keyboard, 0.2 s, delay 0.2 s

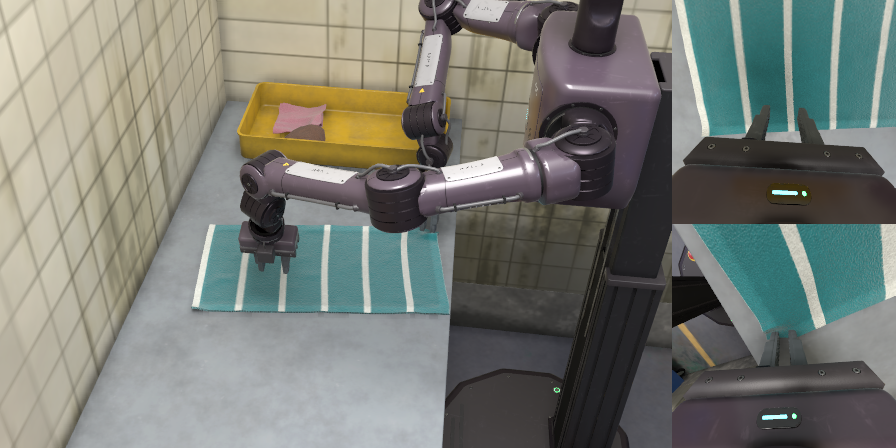R 212 1250 1505, 0 100 0, -92 0 39, 13. L -127 1183 1298, 4 97 26, 99 0 -14, 40. Base. Camera 1266, 0 64 77, 100 0 0

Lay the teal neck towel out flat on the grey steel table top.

R> a1 r11 w1 z3
